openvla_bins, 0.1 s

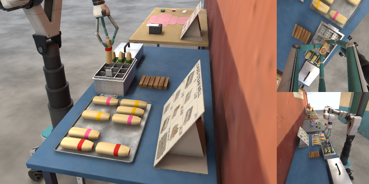R -151 -254 1321, 20 88 44, -95 8 29, 31, tips 0 -11 195, 25 8 199, -26 8 199. Base. Camera 689, -1 -87 -49

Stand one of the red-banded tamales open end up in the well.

126 125 146 128 128 128 23 128 128 128 128 128 128 128 128 128 128 128 128
